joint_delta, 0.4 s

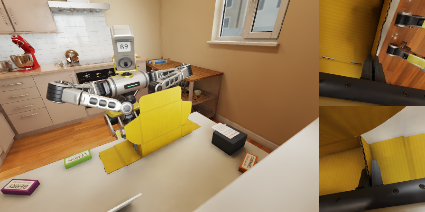R joints 119 43 -125 114 -98 62 75, 473 -190 803, 36 -3 -93, -7 -100 0, 3. L joints 107 16 -99 102 -74 83 -9, 375 5 840, -1 0 -100, -100 6 1, 3. Torso joints 240. Base. Camera 978 -420 1309, -71 53 -45, 61 79 -3

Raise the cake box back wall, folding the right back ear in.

R481496496486510489483501 L499494497494498500500497
